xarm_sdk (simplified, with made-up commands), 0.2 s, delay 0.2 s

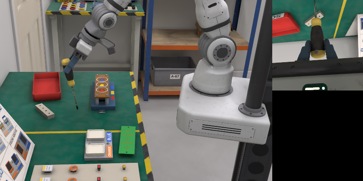R 567 157 196, 56 15 -82, -26 97 0, 32. Base. Camera 135 1241 691, 15 -88 -45, -98 -19 4
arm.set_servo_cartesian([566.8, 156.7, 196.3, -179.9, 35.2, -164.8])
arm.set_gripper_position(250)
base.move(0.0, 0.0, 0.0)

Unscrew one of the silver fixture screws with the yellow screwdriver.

arm.set_servo_cartesian([570.5, 153.5, 195.6, -179.7, 35.3, -174.7])
arm.set_gripper_position(0)
